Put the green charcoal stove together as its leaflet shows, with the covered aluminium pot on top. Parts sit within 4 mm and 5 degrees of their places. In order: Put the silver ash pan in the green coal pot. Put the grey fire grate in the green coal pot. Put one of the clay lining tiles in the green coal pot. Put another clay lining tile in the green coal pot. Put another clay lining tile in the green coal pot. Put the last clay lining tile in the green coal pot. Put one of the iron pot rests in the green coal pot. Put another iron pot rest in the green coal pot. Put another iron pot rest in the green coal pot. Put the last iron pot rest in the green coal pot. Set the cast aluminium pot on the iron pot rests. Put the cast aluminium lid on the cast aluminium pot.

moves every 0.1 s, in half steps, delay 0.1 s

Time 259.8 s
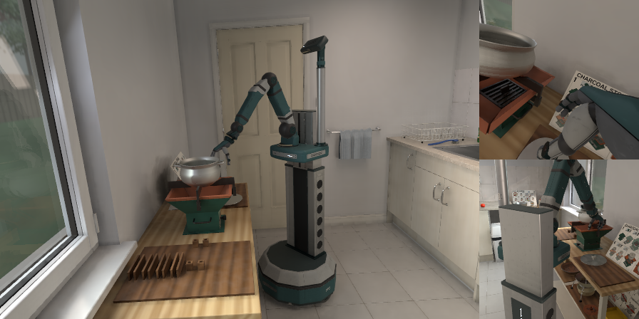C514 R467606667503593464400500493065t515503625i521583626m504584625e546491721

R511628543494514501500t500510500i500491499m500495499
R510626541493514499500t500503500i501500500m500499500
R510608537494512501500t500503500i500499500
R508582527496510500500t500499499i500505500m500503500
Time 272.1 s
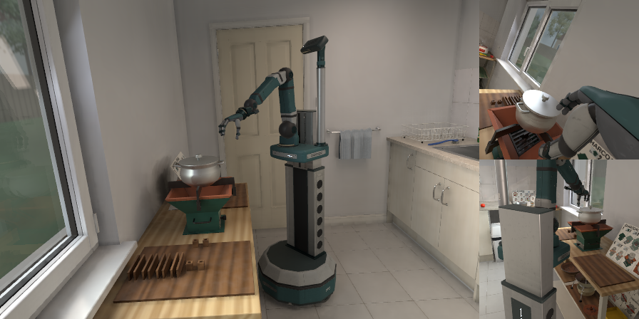C514 R485559644483589458417464457070t515504624i521589625m504589625e573485735

R500500500
hold
hold
hold
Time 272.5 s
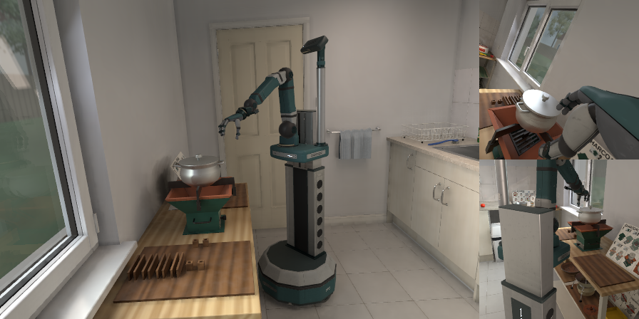C514 R485559643484589458417464457070t515504624i521589625m504589625e573485735

hold
hold
hold
hold
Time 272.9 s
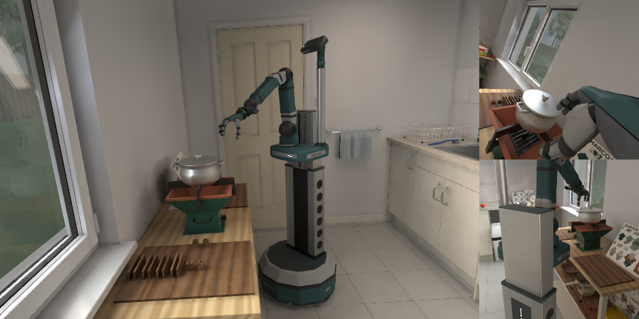C514 R485559643484589458417465457070t515504624i521589625m504589625e573485735

done
